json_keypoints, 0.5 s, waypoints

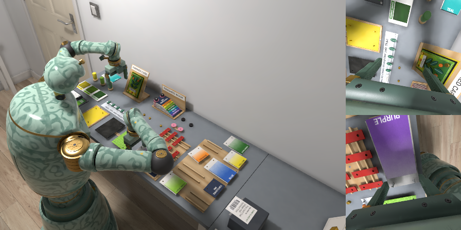R 376 -136 55, 0 -1 -100, -94 -35 1, 80. L 456 302 160, 1 1 -100, 94 34 1, 110. Base. Camera 85 -1009 1096, 36 65 -67, 87 -49 0
{"right": {"points": [376.4, -135.0, 174.8, 422.6, -119.1, 54.4, 329.2, -153.7, 55.2]}, "left": {"points": [455.2, 301.6, 279.5, 516.9, 324.9, 160.0, 394.8, 280.1, 159.1]}, "base": [0.0, 0.0, 0.000]}

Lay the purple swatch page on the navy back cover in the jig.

{"right": {"points": [374.9, -134.5, 144.1, 420.3, -119.0, 24.2, 331.2, -152.0, 23.9]}, "left": {"points": [455.4, 301.5, 279.5, 517.0, 324.8, 159.9, 395.0, 280.1, 159.0]}, "base": [0.1, 0.1, 0.000]}
